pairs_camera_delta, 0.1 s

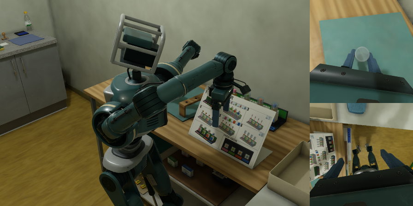R 241 45 1156, 4 86 50, -48 46 -75, 110. L 67 -91 2187, -9 35 93, 98 -12 14, 36. Base. Camera 1073, -4 -86 -50

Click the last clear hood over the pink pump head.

L: position x=+0 y=-4 z=-3 grip=-36 | base forward=+0 left=+0 turn_left=+0.0
